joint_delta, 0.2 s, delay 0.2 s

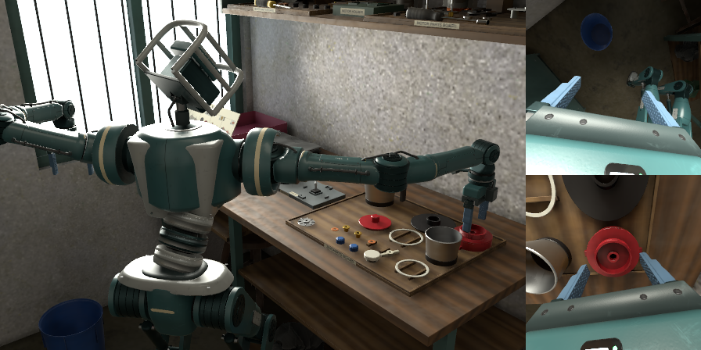R joints 105 95 -102 45 -93 91 -109, 224 -780 79, 0 0 -100, 86 -51 0, 90. L joints 56 131 -56 129 111 -82 13, 195 476 160, -1 0 -100, 17 -99 0, 110. Torso joints 273. Base. Camera -1211 -536 779, 90 23 -38, 24 -97 -3

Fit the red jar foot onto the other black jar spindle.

R495498496498506492514500 B500500500
